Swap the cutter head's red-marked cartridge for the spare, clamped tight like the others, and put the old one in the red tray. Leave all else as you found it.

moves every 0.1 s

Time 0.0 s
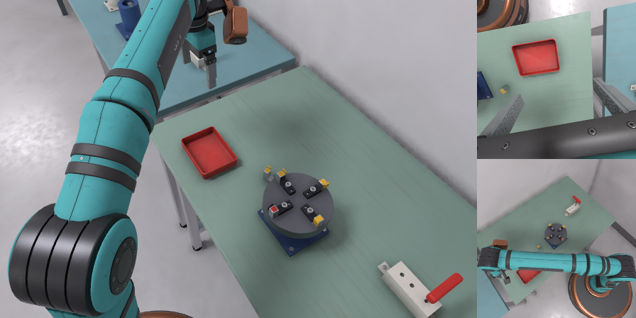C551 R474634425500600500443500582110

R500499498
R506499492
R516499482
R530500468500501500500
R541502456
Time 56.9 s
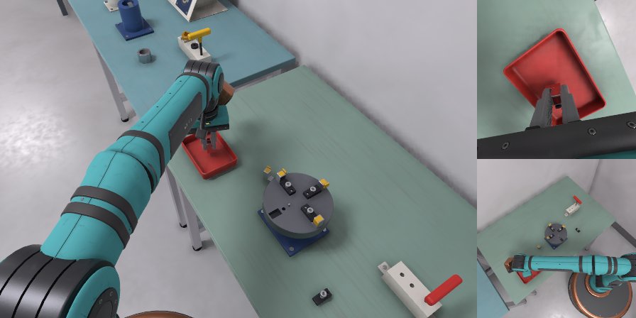C551 R477684408500600499402500482014

R500511498
R500506499
R500502499501500500519
hold
hold
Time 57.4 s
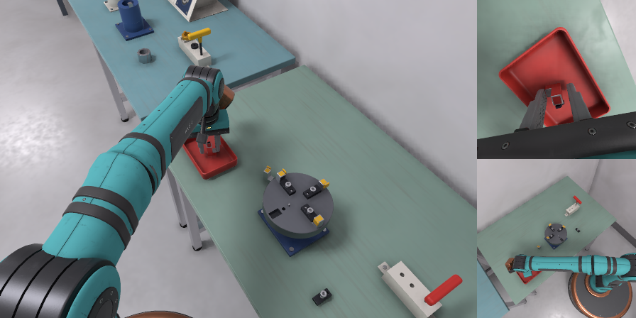C551 R478687408500600500402500482033

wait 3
R499486499
R500474498500501499500
R505465495500506499500
R513466491500513500506
R530473483500522500500
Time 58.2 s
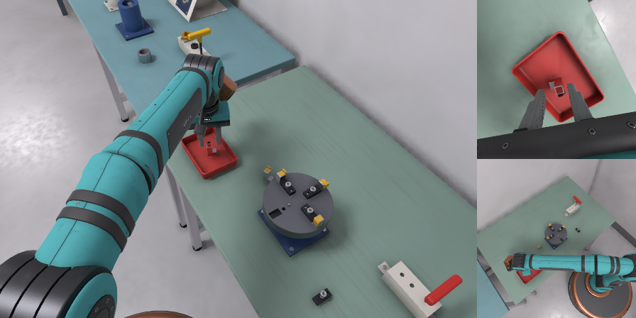C551 R479677406500600500401500489039

R545480475500529500500
R557490467500533500500
R561497464500535500500
R562504464500535500500
R559507466499534499500
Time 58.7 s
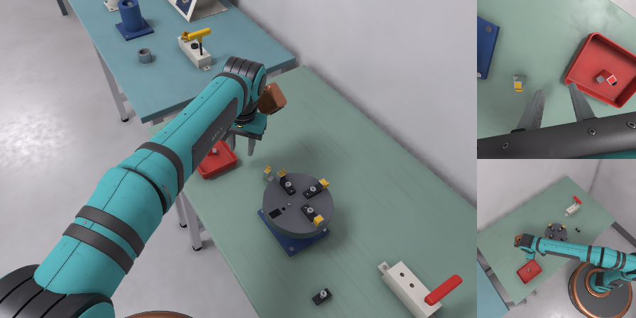C551 R503673394499600501407499538039

R547509473499530499500
R533509481499524499500
R517506489500515499500
R507503495
hold
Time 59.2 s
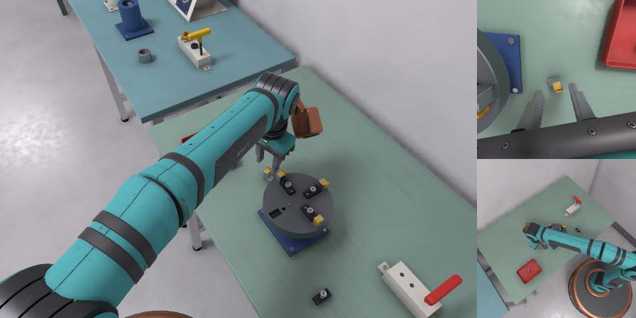C551 R517676386500600500425500566039

hold
hold
hold
R499507499500498500500
R499516499500496500500
R499522499500496500500
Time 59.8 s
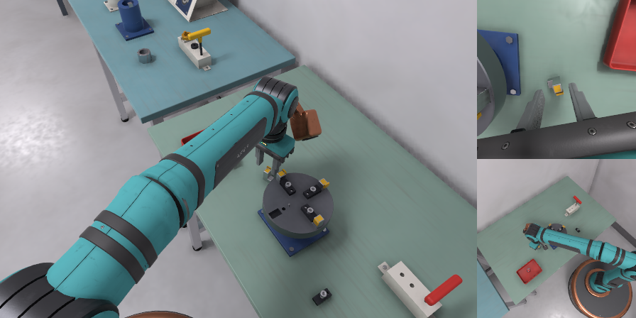C551 R517680386500600500423500564039

R499521499
R499518499
R499515499
R500510498
hold
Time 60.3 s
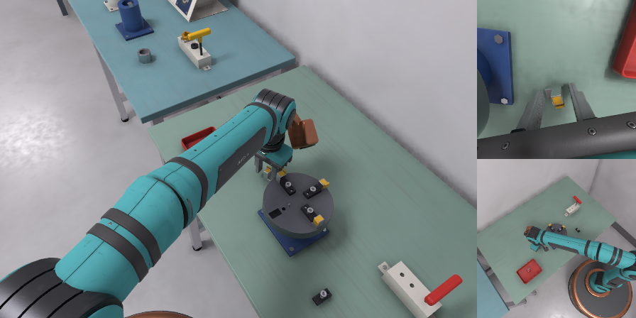C551 R517688386500600500422500563039

R500500499
hold
R499499499500500500461
hold
hold
hold
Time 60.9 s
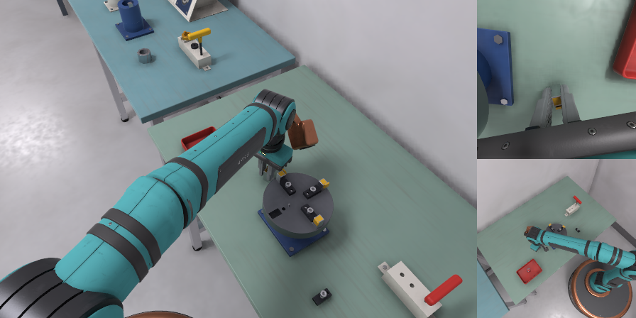C551 R517688386500600500422500563014

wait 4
R500486499
R500473499
R500457499500498500500
R500448497500495500500
R500439493500491500500
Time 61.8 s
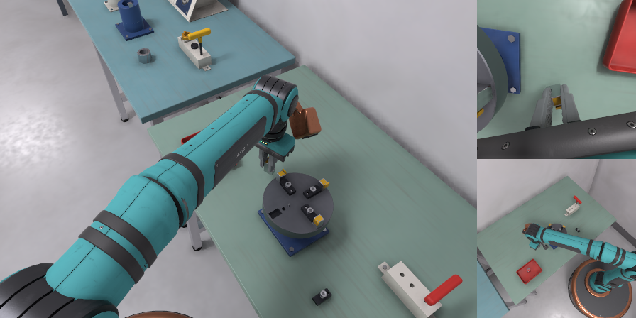C551 R517676386500600500421500561014

R500434488500487500500
R500433479500481500500
R500436470500476500500
R500445457500469500500
R501457447500463500500
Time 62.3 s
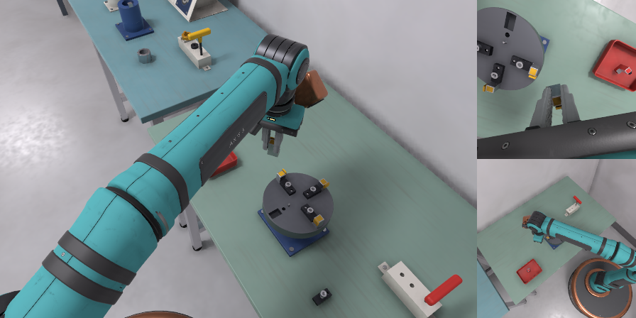C551 R517648376500600500406500533014

R501475438500457500500
R501492435500455500500
R501512437499455500500
R501526444499457500500
R500535461499466500500
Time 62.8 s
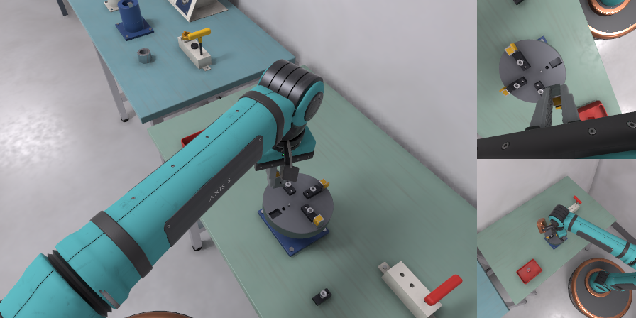C551 R518646349500600500406500467014

R500537477500477500500
R500533491500488500500
R500528497
R499517499
hold
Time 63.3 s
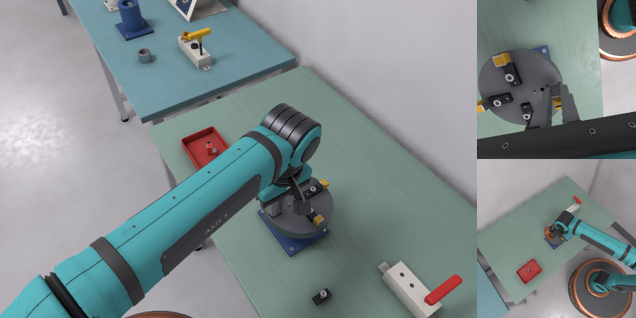C551 R518660343500600500415500448014

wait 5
R499499500
hold
hold
hold
R499499500
R499501499
R499503499
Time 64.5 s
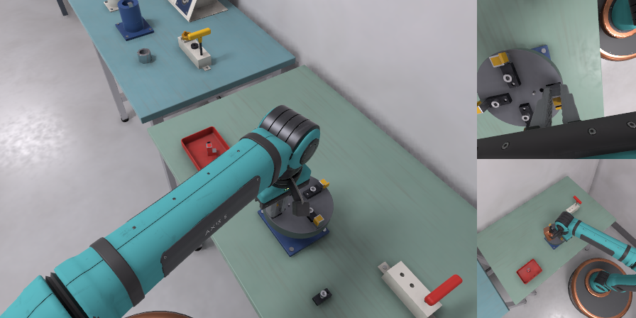C551 R518661344500600500415500448014

R499505499
R499505499
R499506499
R499506500
R499505500
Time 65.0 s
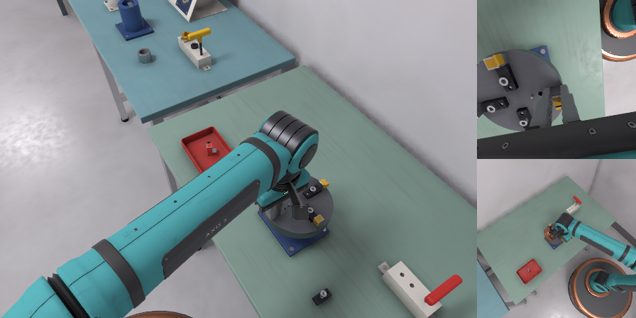C551 R518664343500600500415500448014

R499504500
R499503499
hold
hold
R499500500500500500519
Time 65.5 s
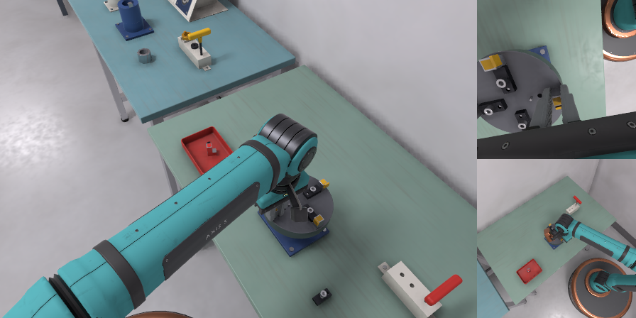C551 R518665343500600500415500448014

hold
hold
R500499499
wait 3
R499486499
R500474498500502500500
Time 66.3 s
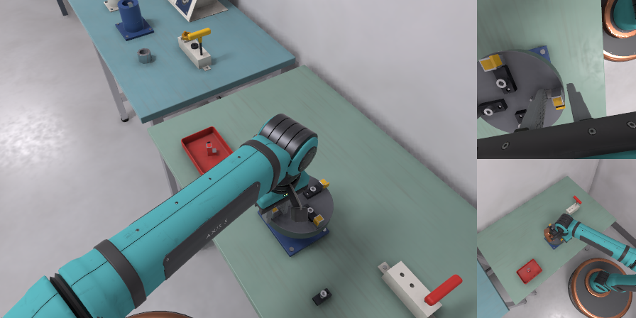C551 R518665343500600500415500448033

R503465494500511499500
R508466487500522500503
R516474476500534500500
R523483466500542500500
R528495459499547500500
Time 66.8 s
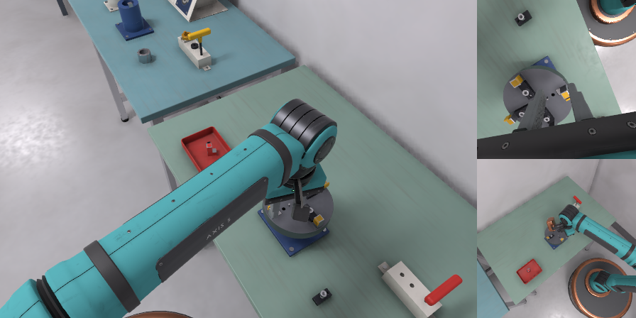C551 R523652336500600501402500482036

R530504455499549500500
R531515453499549500500
R531524453499548499500
R529536455499547499500
R527546460499545499500
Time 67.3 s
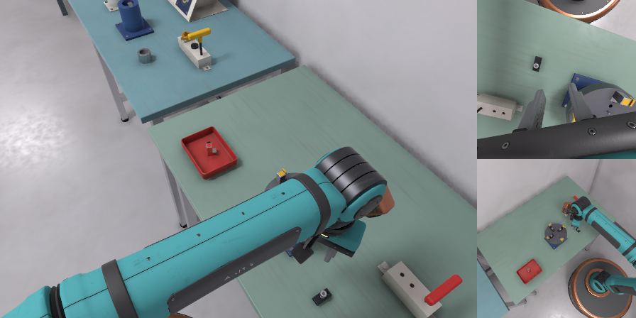C551 R537659317499600500416499554036

R521553469499539499500
R514554478499530499500
R507544488499519499500
R502530494499511499500
R500515498
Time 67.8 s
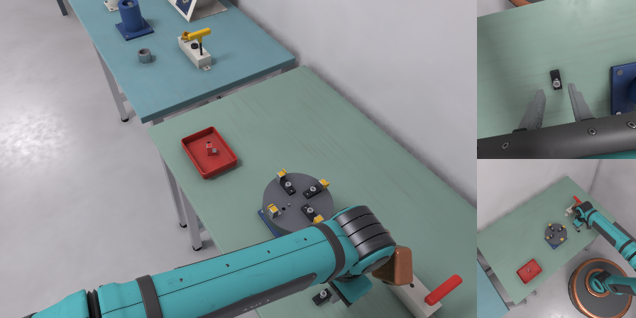C551 R543680308499600500447500585036

hold
hold
R499499500
hold
R499500500
R499507500
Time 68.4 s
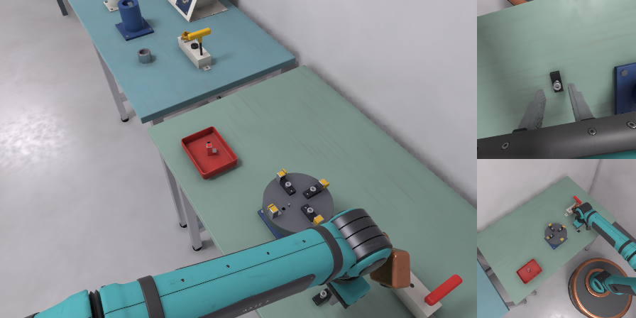C551 R543682308500600499448500585036

R499514500
R499519500
R499519500
R499518500
R499515500
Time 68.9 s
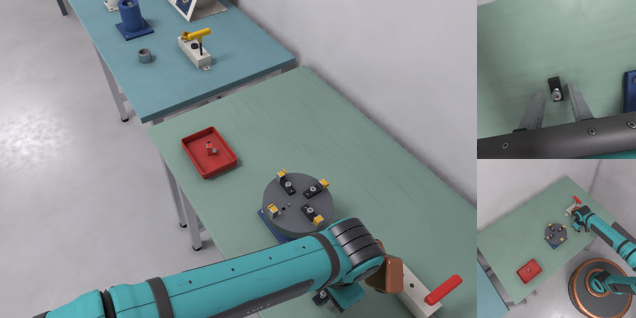C551 R543690308500600499448500585036

R499509499
R499504499
hold
hold
R499499500500500500464
hold
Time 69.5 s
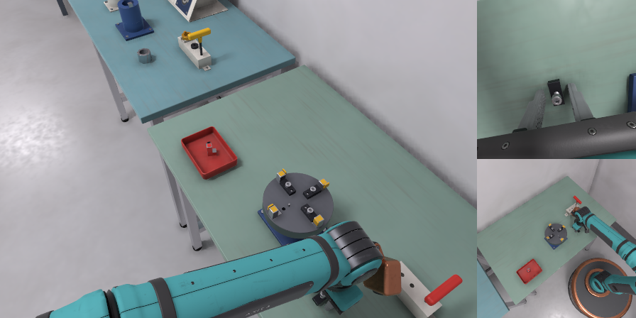C551 R543692308500600499448500585033

hold
hold
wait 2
R500491499
R500481500
R499464502
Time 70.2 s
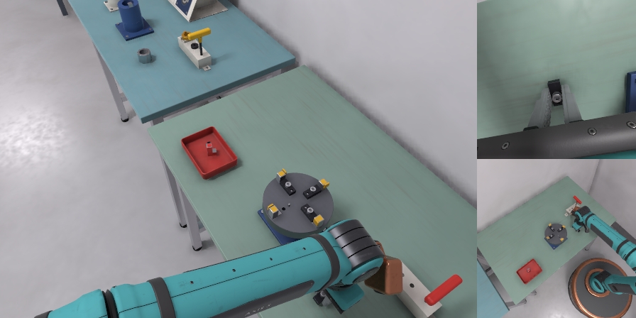C551 R543689308500600499448500585017

R496451505
R493439511
R490433518
R486433528
R482438538
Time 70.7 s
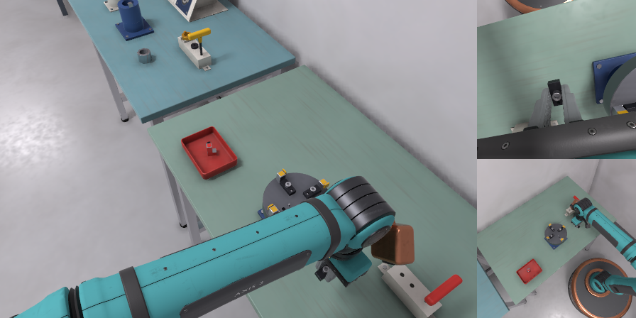C551 R540664314501600499448501585017

R477447547
R473456554
R471471560
R470486561
R474507553
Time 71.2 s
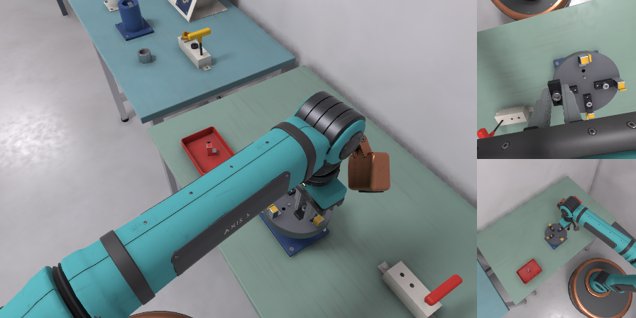C551 R529647337501600499448501585017

R479522540
R488533523
R494536510
R497531501
R496522498
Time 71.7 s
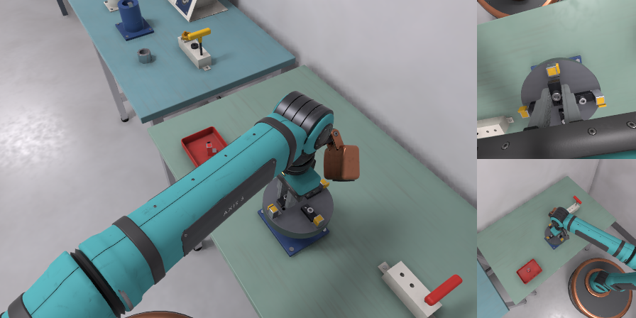C551 R524659348500600499448501585017

R497511498
R498504499
hold
hold
hold
R499500499
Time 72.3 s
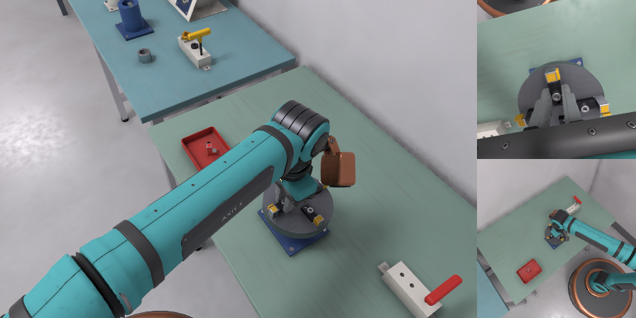C551 R523662348500600499448500585017

R499502499
R500504499
R500506499
R500506499
R499506499
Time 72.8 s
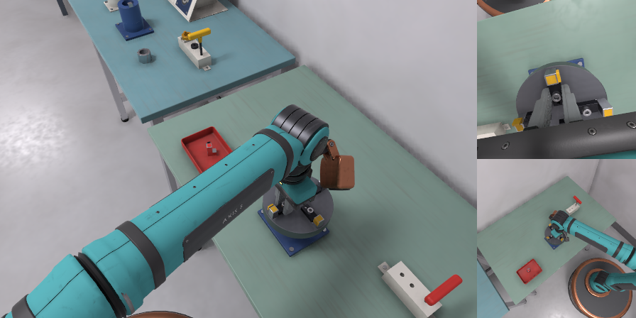C551 R523665348500600499448500585017

hold
R499502500
R499500500
hold
hold
R499499499
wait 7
R499499499500500500519
hold
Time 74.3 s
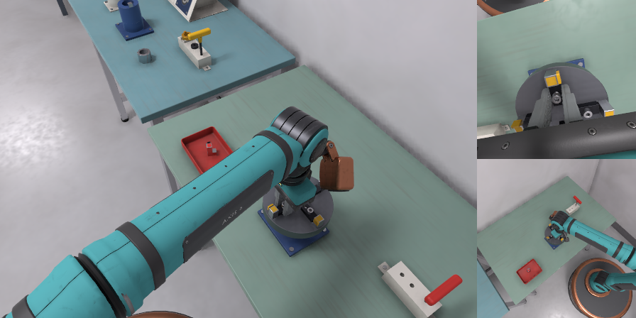C551 R523666348500600499448500585019

hold
hold
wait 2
R500487500
R500476500501500500500
R505469497
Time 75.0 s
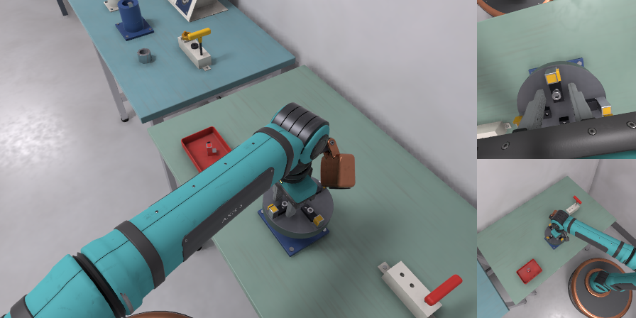C551 R523662348500600500448500585036

R511471491500500500513
R527476481
R542482473
R553488465
R558492462
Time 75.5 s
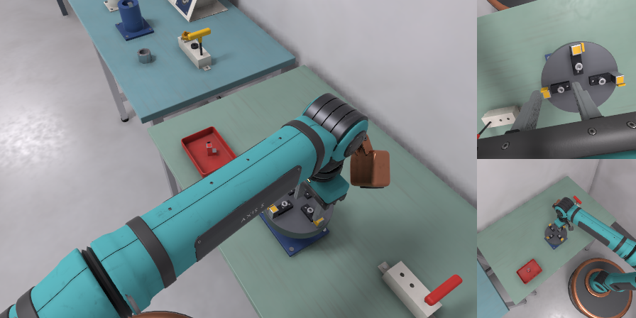C551 R536652340500600500448500585049

R560496460
R561498460500500499500
R561500460
R561501460
R561503460
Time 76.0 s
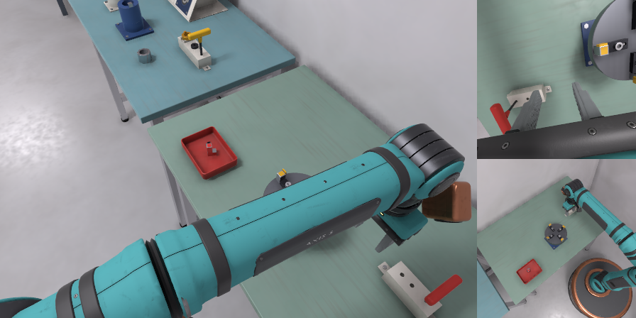C551 R564651322499600501448499585049

R561505461
R560506461
R557507463
R546508469
R534507477
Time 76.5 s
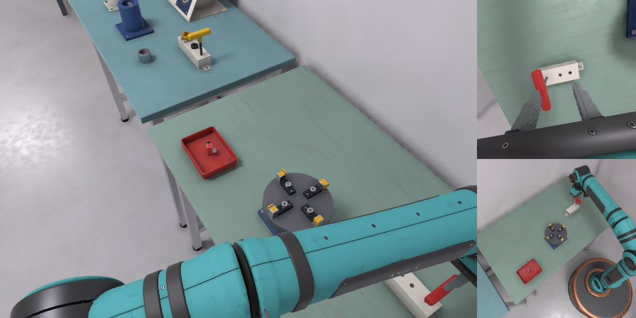C551 R590654306499600501448499585049

R518504487
R508502495
hold
hold
R499499500
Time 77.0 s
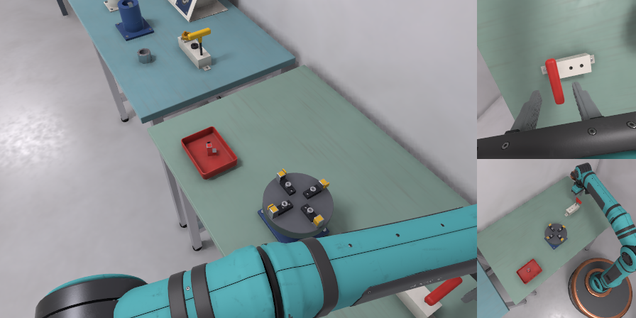C551 R595656303500600500448500585049

R498500500500501500490
R497510500500501499500
R497520499501500498500
R497527499502500497500
R498528499502500497500
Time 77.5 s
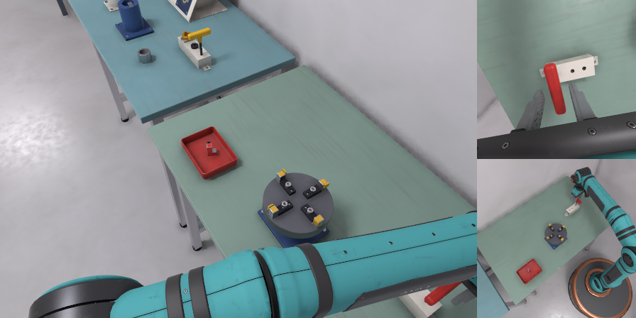C551 R594663303502600502448500586039

R498527500
R499527500501500498500
R499525500
R499521500
R499513500
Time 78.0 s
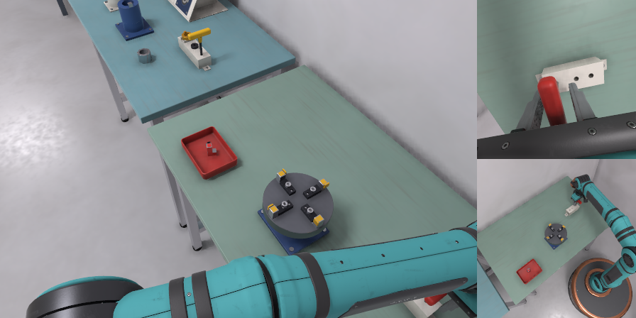C551 R594675303504600503448500586039

hold
hold
hold
R498499500500500500461
hold
hold
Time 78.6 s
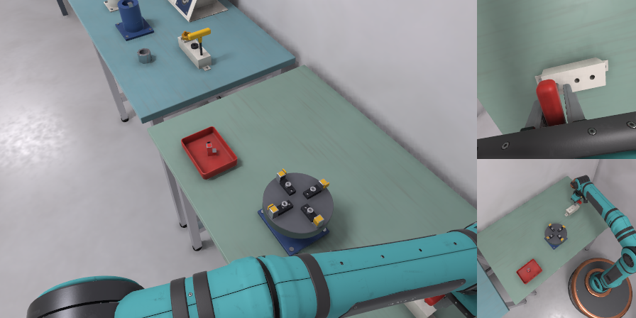C551 R594676303504600503448500586018

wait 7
R499498501
hold
hold
R498485500
R498471501500499500500
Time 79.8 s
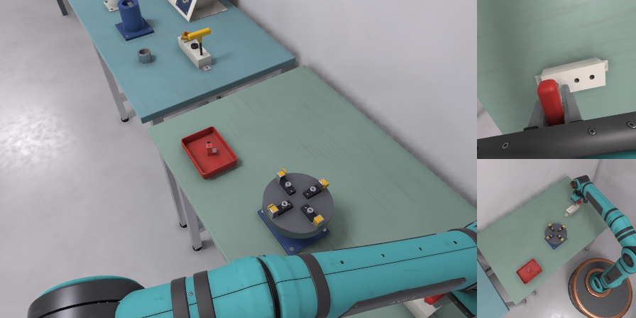C551 R594675303504600502448500586017

R497460502500493499500
R494459504500485500500
R485462510500471500500
R474465516500459501500
R465467522500451500500
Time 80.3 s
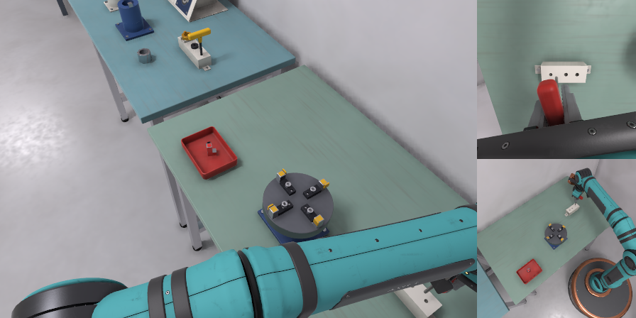C551 R590658306503600503425500566017

R459470526500448500500
R456472528500448501500
R453475529500448501500
R452476530499449501500
R451478531499449501500
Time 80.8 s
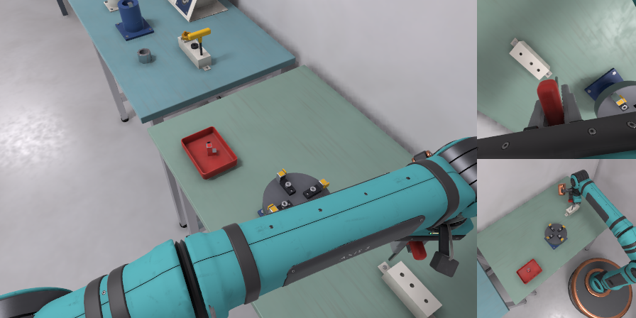C551 R571646318501600503400501491017

R451479531499448501500
R451481531499448501500
R450483530500448500500
R450485530500449500500
R451487530500449500500
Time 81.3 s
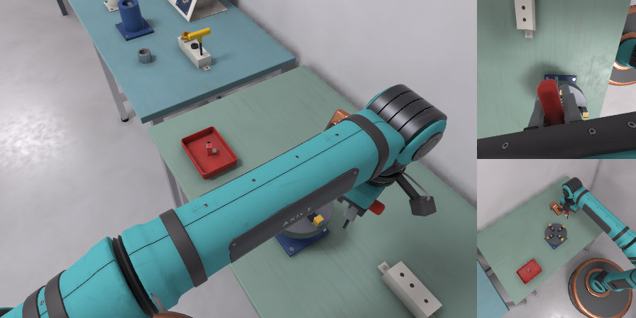C551 R549638331499600501438500422017

R453490530500448500500
R455494529500448500500
R457498528500448500500
R461504525500449500500
R466510521500451500500
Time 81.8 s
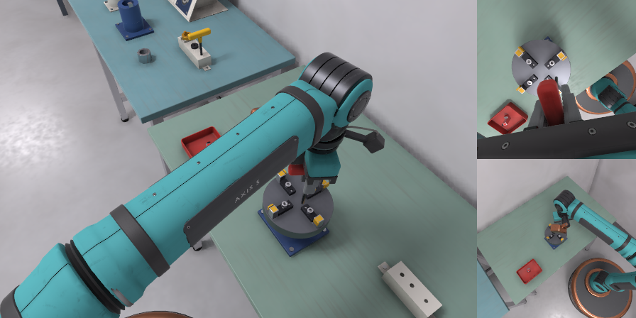C551 R529636344500600500513500401017

R476515514500460501500
R486515508500471501500
R494511503501484501500
hold
hold
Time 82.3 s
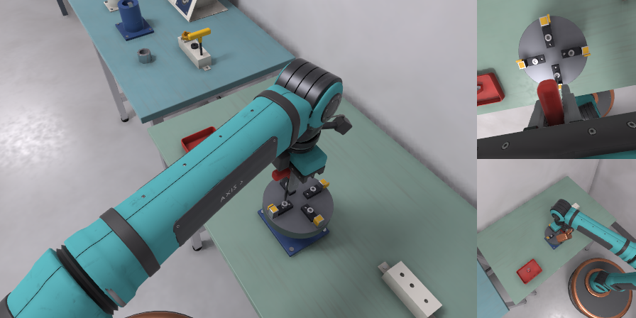C551 R523642348499600500553500415017

hold
hold
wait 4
R500503498
R500507498
R500510498
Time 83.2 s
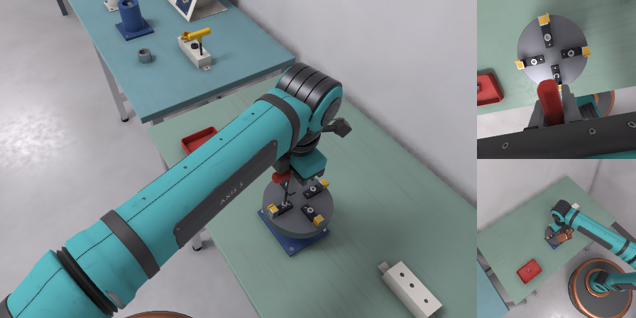C551 R523644348499600500553501415017

R500508499500503499500
R499504500500517499500
R499501499499533500500
R499501499499545500500
R499500499500549500500
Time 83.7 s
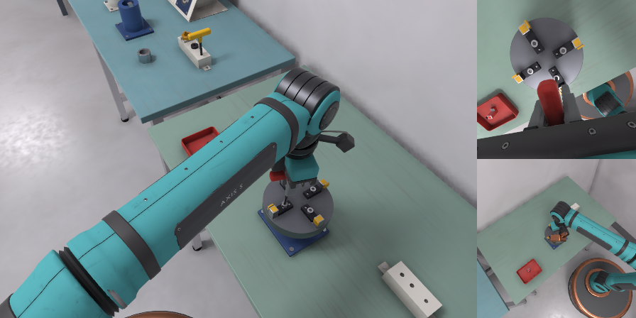C551 R523646348500600500515500401017

R499499499500549500500
R499499499501550500500
R499499499500554500500
R499499499500559500500
R499499499500563500500
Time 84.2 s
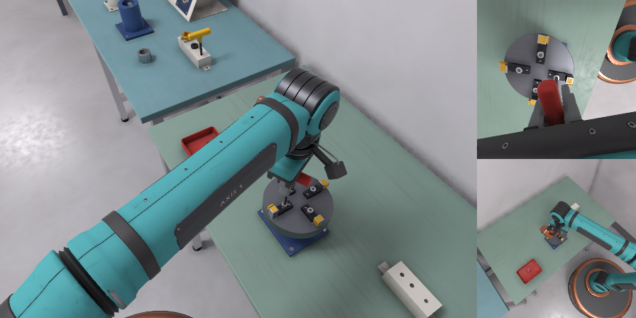C551 R523646348500600500436500423017

R499499499500564500500
R498499499500565499500
R498499499500565499500
R499499499500565499500
R499499499500564500500
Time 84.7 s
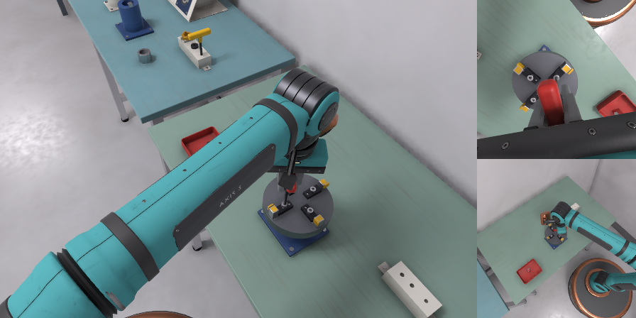C551 R523646348500600500401500514017

R499499500500564500500
R499499500500565500500
R499499499500565500500
R499499499500565500500
R499499499500565500500
